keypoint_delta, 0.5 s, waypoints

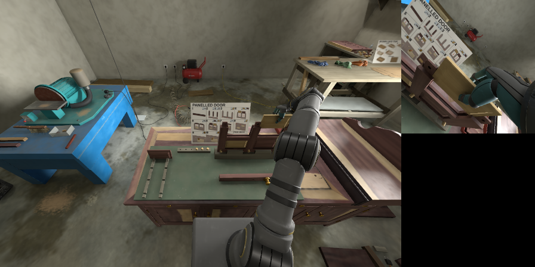R 400 474 572, -3 100 -4, -4 4 100, 11, tips 14 28 104, 19 52 104, 3 52 103. Base. Head 0 45. Camera 806, 0 71 71, 100 0 0

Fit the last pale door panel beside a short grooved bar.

R500562500499500510500499488t502514495i500493498m500494497 B500500500
